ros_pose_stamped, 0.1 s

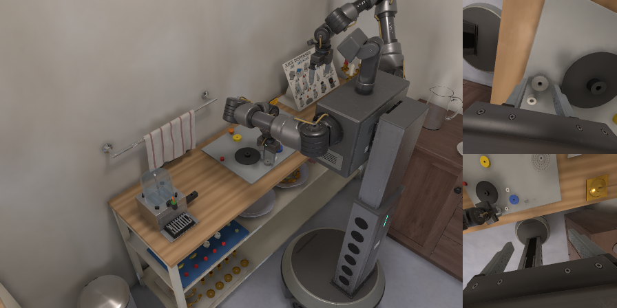R 372 -201 1177, 0 0 -100, 0 -100 0, 110. L 439 64 789, 0 0 -100, 99 10 0, 50. Base. Camera -489 1159 2094, 55 -50 -66, -70 -72 -4
right_pose: {position: {x: 0.3721, y: -0.2011, z: 1.1765}, orientation: {x: -1.000, y: 0.000, z: 0.000, w: 0.000}}
right_gripper: {position: 0.1100}
left_pose: {position: {x: 0.4394, y: 0.0643, z: 0.7893}, orientation: {x: -0.669, y: -0.743, z: 0.000, w: 0.001}}
left_gripper: {position: 0.0496}
base: {forward: 0.0000, left: 0.0000, turn_left: 0.000}

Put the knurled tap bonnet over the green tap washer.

right_pose: {position: {x: 0.3723, y: -0.2007, z: 1.1765}, orientation: {x: -1.000, y: 0.000, z: 0.000, w: 0.000}}
left_pose: {position: {x: 0.4397, y: 0.0653, z: 0.7721}, orientation: {x: -0.669, y: -0.743, z: 0.000, w: 0.002}}
